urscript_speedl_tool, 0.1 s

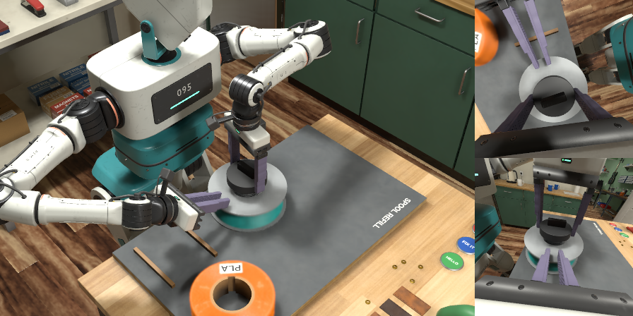R -65 1106 1047, 66 47 59, 67 -1 -74, 20. L 2 1082 1112, 0 100 0, -54 0 84, 100. Base. Camera 1203, -1 68 73, 100 2 0

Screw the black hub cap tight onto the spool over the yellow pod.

speedl(in_tool([0.000, 0.000, 0.000, 0.00, 0.00, 0.00]), a=5) # right
rq_move(215) # right
speedl(in_tool([0.003, -0.009, 0.055, 0.00, 0.00, 0.00]), a=5) # left
rq_move(76) # left
set_base([0.000, 0.000, 0.00])
